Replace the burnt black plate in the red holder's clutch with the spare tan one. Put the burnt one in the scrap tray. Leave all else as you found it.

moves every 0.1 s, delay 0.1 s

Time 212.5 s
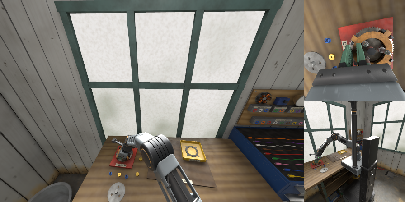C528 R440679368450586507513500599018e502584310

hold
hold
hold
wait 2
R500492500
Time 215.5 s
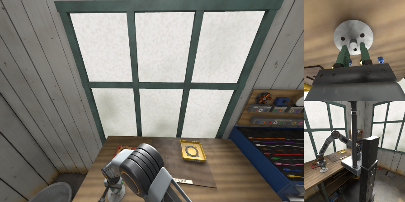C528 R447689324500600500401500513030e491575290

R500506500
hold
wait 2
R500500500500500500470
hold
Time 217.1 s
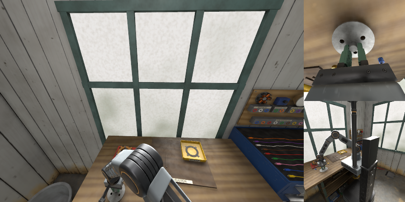C528 R446688325500600500401500513019e491575291

R499473544
R499474552
R499475556
R499476557
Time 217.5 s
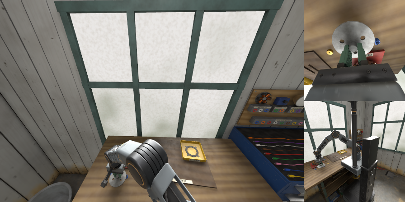C528 R446678341500600499401500513019e495576296

R499476556501501500500
R499476556
R499477553
R499481548
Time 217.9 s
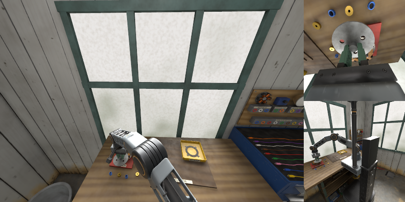C528 R446668365500600499401500514019e496585305

R499492538
R499503526
R499511514
R499512506
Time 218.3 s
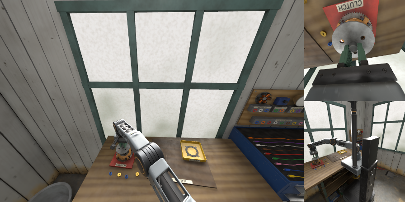C528 R446664381500600499401500514019e495602314

R500508502
hold
hold
hold
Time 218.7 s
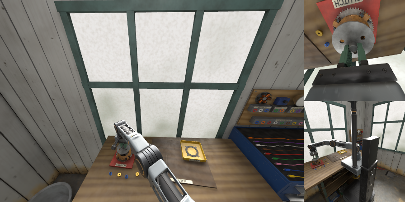C528 R446668382500600500401500514019e495606315

hold
R500504500
R500508499500499500500
R500512499
R500513500
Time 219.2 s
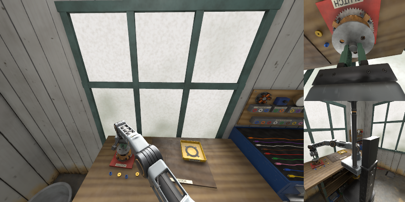C528 R446670382500600500401500513019e495606315

R500514500
R500513500
R500512500
R500510500
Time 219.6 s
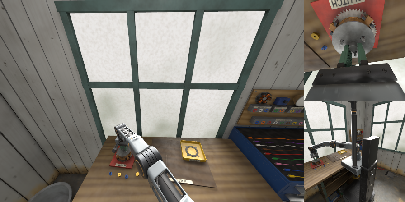C528 R446675382500600500401500513019e495609315

hold
hold
hold
R500500500500500500510
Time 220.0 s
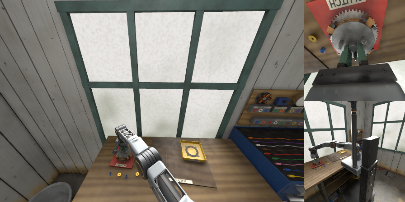C528 R446678382500600500401500513019e494610316

R500500500500500500509
hold
hold
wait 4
R500492500
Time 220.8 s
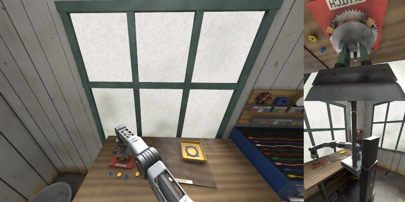C528 R446678382500600500401500513028e494610316

R500484499
R499476496500501500500
R496474491500504500500
R490482479500509500500
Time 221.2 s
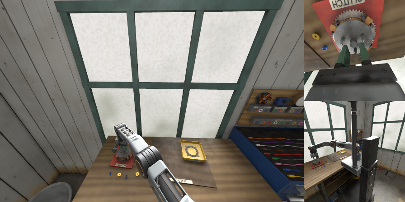C528 R445673382500600500401500514028e495606315

R484496466500514500500
R479508455499518500500
R476515449499520500500
R475520447500521500500
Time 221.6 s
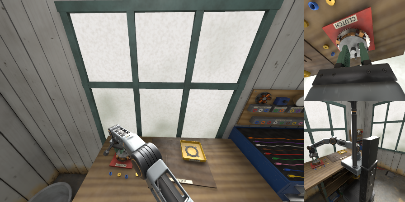C528 R439669369500600500405500531028e492595308

R477523450500520500500
R481527460500516501500
R487530472500512501500
R493526485
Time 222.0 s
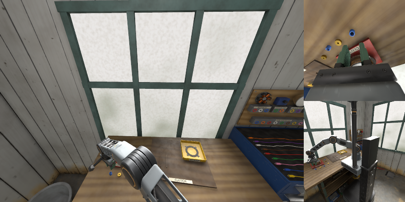C528 R430679349500600500417500556028e487590300

R497518494499502500500
R499508499
R500503500500500500500
hold
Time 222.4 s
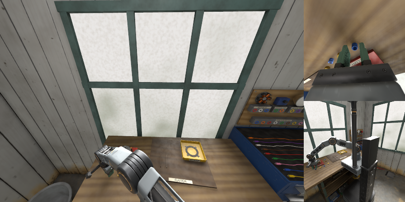C528 R428687345500600499421500561028e484594299

hold
R500504501
R500509500
R501512500
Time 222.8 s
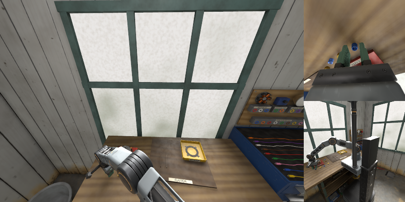C528 R428688345500600500421500561028e484594299

R500511500
R500507500
R500502500
hold
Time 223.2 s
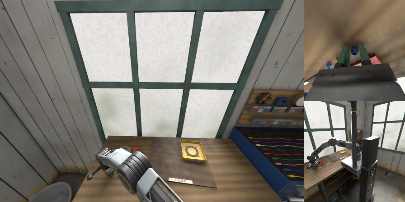C528 R428692345500600500421500561028e483597300

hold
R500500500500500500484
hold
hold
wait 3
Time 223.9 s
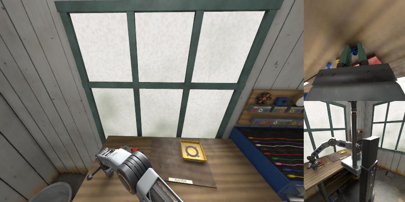C528 R428692345500600500421500561018e483597300

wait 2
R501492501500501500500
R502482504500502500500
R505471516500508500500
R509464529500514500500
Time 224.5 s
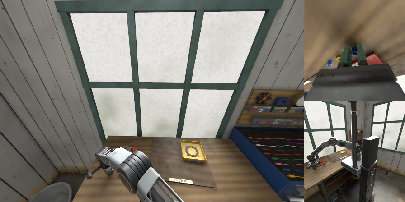C528 R428687346500600500422500563017e485594300

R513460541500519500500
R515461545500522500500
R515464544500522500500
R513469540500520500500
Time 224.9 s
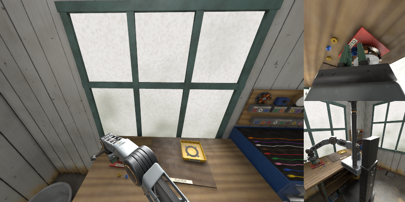C528 R433673361500600500440500580018e489594305

R510482531500515500500
R507496523500511500500
R504508513500506500500
R501512506500503500500
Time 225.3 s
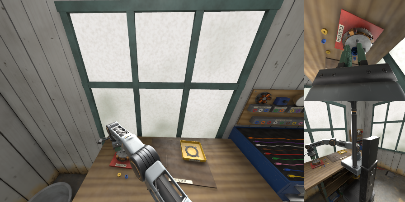C528 R437665375500600500461500592017e491604311

R500509501
R500504500
hold
hold
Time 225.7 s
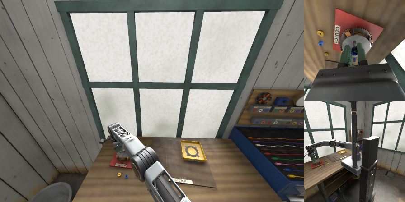C528 R438668376500600500462500593017e491606312

R500505500
R500511500
R500515500
R500516500
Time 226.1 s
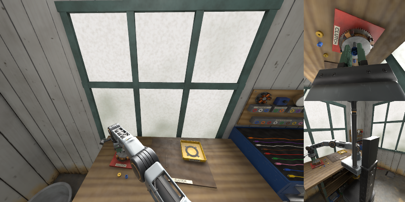C528 R438671376500600500462500593017e491606312

R500515500
R500513500
R500507500
hold
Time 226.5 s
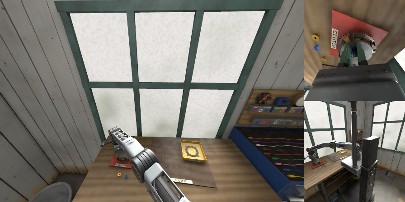C528 R438677376500600500462500593017e491609312

hold
R500500500500500500511
hold
hold
hold
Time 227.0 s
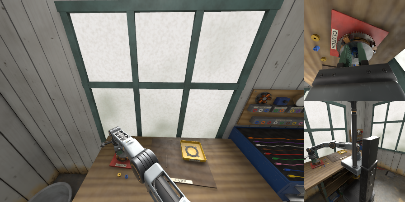C528 R438677376500600500462500593024e491610312

hold
hold
R500492500
R501484499
R503477496500498500500
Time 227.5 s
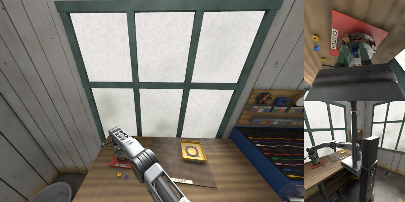C528 R438676376500600500462500593028e491609312

R506476490500495500500
R511485480500491500500
R517498470500487500500
R523509462500483500500
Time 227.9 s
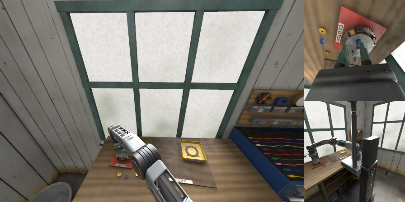C528 R440668372500600500456500590028e493596309

R527515456500481500500
R529520453500480499500
R528524454500480499500
R523529462499483499500
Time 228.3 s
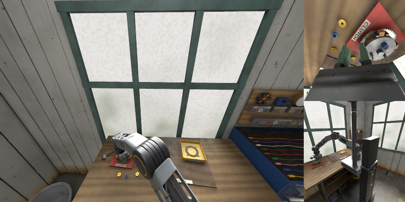C528 R452675352500600501431499573028e499575299

R516531473499488500500
R509526485499494500500
R504519494
R501509499
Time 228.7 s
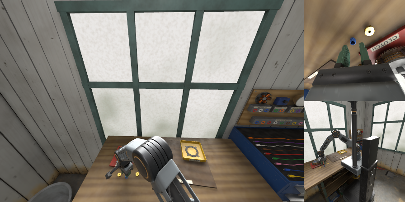C528 R457685342500600500421500562028e498575298

R500503500500500500500
hold
hold
R500505500
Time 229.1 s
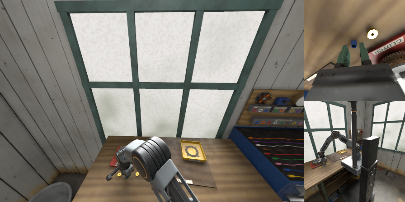C528 R457687342500600500421500561028e498576299

R500510500
R500512500
R500510501
R501506500
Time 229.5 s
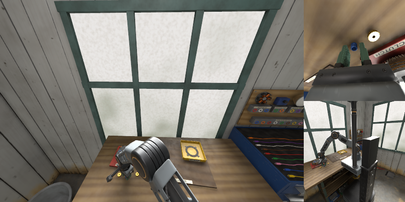C528 R457691342500600500421500561028e497578300

hold
R500500500
hold
R500500500500500500484
hold
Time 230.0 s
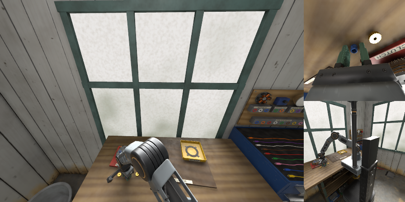C528 R457692342500600500421500561028e496579300

hold
hold
hold
hold
